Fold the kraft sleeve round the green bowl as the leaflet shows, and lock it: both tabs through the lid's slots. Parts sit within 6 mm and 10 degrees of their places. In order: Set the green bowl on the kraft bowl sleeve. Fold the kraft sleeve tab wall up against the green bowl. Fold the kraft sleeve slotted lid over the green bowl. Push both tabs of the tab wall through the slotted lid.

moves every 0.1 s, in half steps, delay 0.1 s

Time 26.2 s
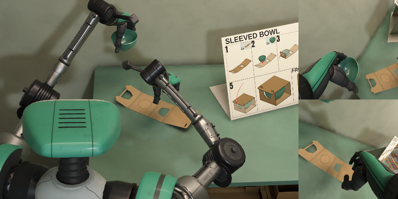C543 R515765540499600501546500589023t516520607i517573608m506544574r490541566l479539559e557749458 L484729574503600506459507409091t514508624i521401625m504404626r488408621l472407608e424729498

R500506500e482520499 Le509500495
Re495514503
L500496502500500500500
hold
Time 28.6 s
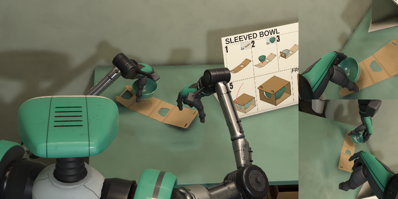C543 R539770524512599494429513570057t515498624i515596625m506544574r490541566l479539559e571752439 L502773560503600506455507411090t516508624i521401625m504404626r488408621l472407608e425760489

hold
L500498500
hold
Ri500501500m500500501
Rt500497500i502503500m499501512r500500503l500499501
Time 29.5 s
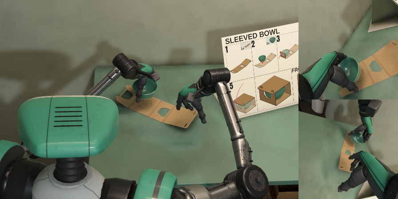C543 R539770524512599494430513570079t515490624i519603625m504566618r488551607l479540588e571752439 L502773560503600506455507411091t515508624i522402625m504404626r488408621l472407608e426760489

Rm500526502r500541505l494551506
Rm500509499r501518498l499525495
Rr500508499l501509496
Rl500506497
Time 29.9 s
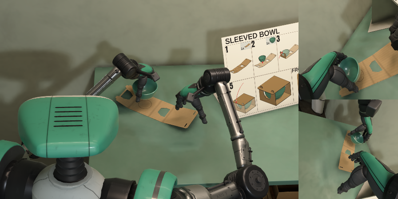C543 R539770524512599494430513570096t515488623i521606624m504605625r487604622l472599605e571752439 L502773560503600506455507411091t515508624i522402625m504404626r488408621l472407608e426760489

R496504501t500509501i500495501m500495500r500496500l500497501 L498508498
R487514504i500490501r500491500l500496502 L498528498
R481524507t500508501i500493501m500495500r500495500l500498501 L498540500
R478526511i500496500m500495500r500496500 L498540500t501487503i498512502
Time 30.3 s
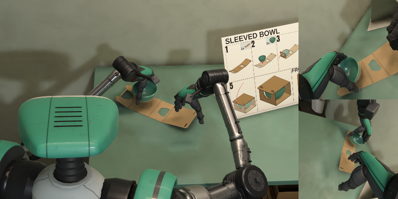C543 R538772525512599494429513570088t515496624i521598626m504601625r487600622l472598606e571753439 L502777559503600506455507411091t515508624i522402625m504404626r488408621l472407608e425761488

R476528511i501500500m500499500r500497500l500499501 L498530498
R475528508t500506500i500497500m500499500 L500520498
R478526509t499500500i500499500m500498500r500499500l500501500e493504505 L500508498
R483520508500498500500t500503500i500498500l501500500
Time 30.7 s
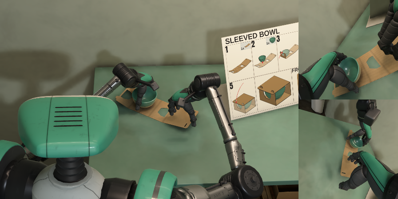C543 R533778527513599494429513570081t515501625i521595626m504599625r487596622l472596606e568756441 L502783560503600506455507411092t515509624i521401625m504404626r488408621l472407608e424765487

R487512504t500497500i500501500l500501500 L500504500t500493502i500506501m500501500
R494506501500500500500m500499500 Lt500501500i500501500m501500500
Li500499500m500499500r500499500l500499500
Lt500501500i500499500m500498500r500498500l500498499
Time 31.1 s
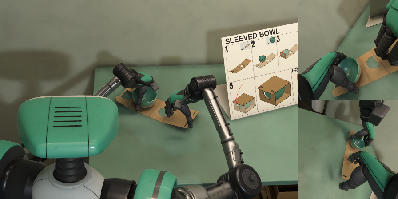C543 R530781528513599494429514569083t515498625i521596626m504597625r487597622l472596606e567756441 L502783560503600506455507411094t515511623i521400625m504404626r488408621l472407608e424765487

Lt500501499i500498500m500497500r500497500l500497499
Lt500502499i500501501m500497500r500496500l500496498
Lt500504498i500495499m500492499r500491500l500493497
Lt500502499i500495499r500488500l500491495
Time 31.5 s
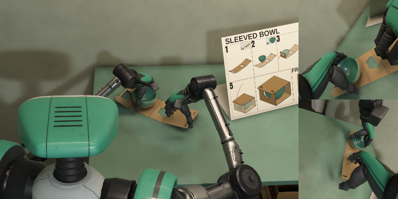C543 R531781528513599494429514569083t515498625i521596626m504596625r487597622l472596607e567756441 L502784560503600506455507411096t515512623i521397625m504400626r487404622l472405607e424765487

Lt500500501m500494499r500490500
Li500499500l499494497
Ll499495497
Li500501501
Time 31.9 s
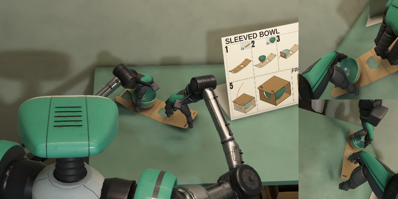C543 R531781528513599494429513569083t515498625i521596626m504596625r487597622l472596607e567756441 L502784560503600506455507411096t515513623i521392623m504393625r487393622l472398604e424765487

hold
hold
R496502501 L485492508
R491504505 L467486517
R487504506 L450484527
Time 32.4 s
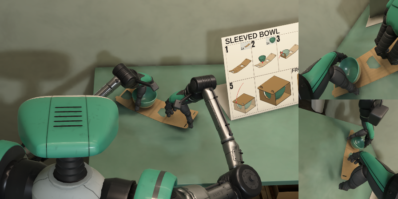C543 R530781528513599494429513569083t515498625i521596626m504596625r487597622l472596607e567756441 L501783560503600506455507411096t515513623i521393624m504393625r487393622l473398604e423765487

R487504506 L441486532t500497501i500502501m500503500r500503500l500503502
R487504506 L447490529498500500500t500492501i500507501m500508500r500509500l500508504
R485506506 L460494525496498499500t500489501i500511501m500512500r500512500l500510505
R485506506 L465498521t500490501i500509501m500513501r500512500l500510504
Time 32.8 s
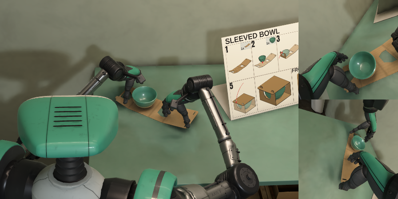C543 R528782530513599493429514569083t515498625i521596626m504596625r487597622l472596607e566757443 L490780566503600506455506411096t515510624i521396625m504397625r487397622l472401605e418764489

R487508506 L465498521496498499500t500489500i500510500m500512500r500512500l500509502e480490509
R487508508 L463498521t500488500i500512500m500511500r500511500l500505501
R485510506 L463500521496498499500t500496500i500503500m500499499r500504500l500499500
R489512505 L463504521496498499500t500499500i500501500m500501500r500501500l500500499
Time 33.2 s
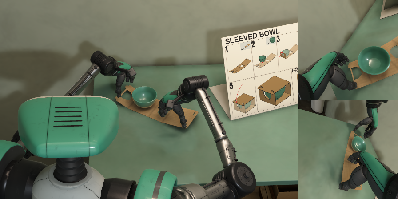C543 R525784531513599493429514569083t515498625i521596626m504596625r487597622l472596607e564758445 L482780571503600503456504410069t515495624i521411625m504412625r487412622l473414609e414762491

R493514503 L465508519496498501500t499500500i500501500r500502500l500501500
R496514501 L474516514t500495500i500505500m500504500r500502500
R498514500 L482526510496500499500t500498500i500502500m500502500
R500512500 L493530503t500498500i500501500
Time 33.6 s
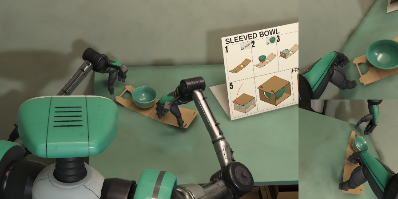C543 R523787532513599493429514569083t515498625i521596626m504596625r487597622l472596607e563759445 L475782575503600500457501410064t515493624i521414625m504413625r488415622l472413609e411761491

R500510500 L502526498t500494500i500504500m500502500
R500508498 L507522497t500499500i500501500m500501500
R500510498 L507516497500498500500t500494500i500503500m500502500
L511506495495498491500t500502500i500499500m500501500
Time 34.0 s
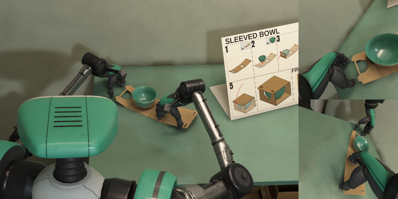C543 R523788532512599494429513569083t515498625i521595626m504596625r487597622l472596607e563759445 L474788575503600498457500410057t515488625i521417625m504415625r488415622l472413609e412763490

L515500492488500482500
L513494492483500475500i500499500
L511490495482500471500
Ri501501500 L508488497482500469500
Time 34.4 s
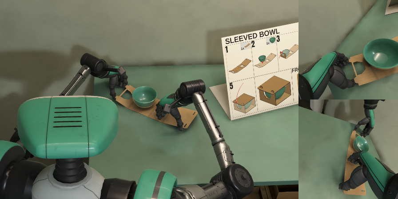C543 R523788532512599495429512570083t515498625i521595626m504596625r487597622l472596607e563760444 L477788574514599492458499409058t515489624i521416625m504416625r488415622l472413609e412764490

L511490495484500469500t501501500
Ri501502499 L513492494484500469500t502501500e492502499
L515490492482500469500e488498500
L518488490482498469500t502501500e494502499
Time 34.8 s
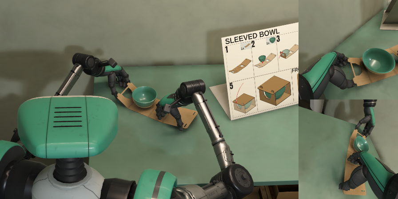C543 R523788532511599495429512570083t515498625i521595625m504596625r487597622l472596607e563760444 L480786572536591479456497410059t514490624i521416625m504416625r488415622l472413609e412764490

L524492487484498471500
Ri501502500 L529496484485500476500
L531498484489500480500
hold
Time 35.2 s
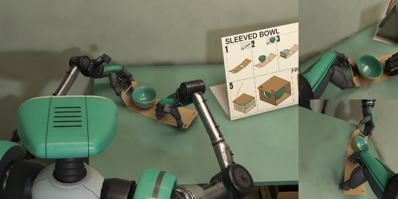C543 R523789532512599495429512570083t515498625i521595625m504596625r487597622l472596607e563760444 L486783569554578469456495411060t515491624i521416625m504416625r488415622l472413609e412765489

Ri500502500m500499501 L502500500
L491500505502500502500
L487500508503500505500
L489500508503500507500
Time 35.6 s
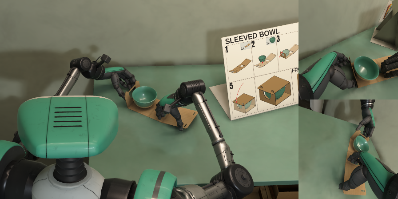C543 R523788532512599495429512570083t515498625i521596625m504596625r487597622l472596607e563760444 L487783568557575467456494411060t515491624i521416625m504416625r488415622l472413609e412766489

L491500507t502499500
L493500503502500502500
Lt501499500
hold
